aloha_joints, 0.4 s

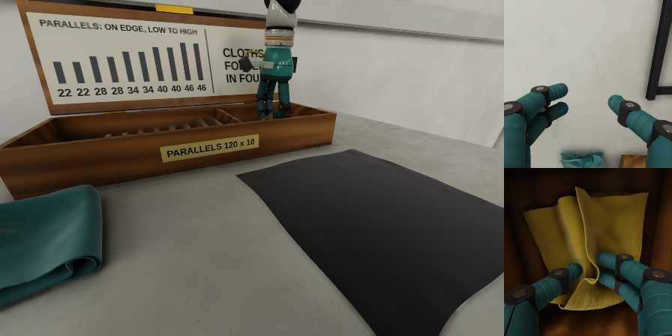R joints 111 60 -104 69 110 -69 28, 617 -291 47, 6 1 -100, 100 0 6, 16, tips 0 -15 144, 12 18 146, -12 18 146. L joints 139 104 -120 114 -74 82 31, 404 404 146, 1 0 -100, 100 1 1, 44, tips 0 31 146, 12 -30 147, -12 -30 146. Torso joints 440. Base. Head -25 26. Camera 188 -39 160, 82 -38 -44, -42 -91 0
[2.434, 1.815, -2.096, 1.987, -1.295, 1.433, 0.549, 0.35, 0.000, 0.031, 0.146, 0.012, -0.030, 0.147, -0.012, -0.030, 0.146, 1.935, 1.053, -1.810, 1.210, 1.923, -1.203, 0.483, 0.13, 0.000, -0.015, 0.144, 0.012, 0.018, 0.146, -0.012, 0.018, 0.146, 0.440, 0.000, 0.000, 0.000, -0.435, 0.454]

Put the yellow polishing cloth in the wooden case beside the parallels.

[2.434, 1.815, -2.097, 1.987, -1.295, 1.433, 0.549, 0.35, 0.000, 0.031, 0.146, 0.012, -0.030, 0.147, -0.012, -0.030, 0.146, 1.980, 1.084, -1.796, 1.259, 1.936, -1.277, 0.509, 0.40, 0.000, -0.036, 0.145, 0.012, 0.036, 0.146, -0.012, 0.036, 0.146, 0.440, 0.000, 0.000, 0.000, -0.435, 0.454]
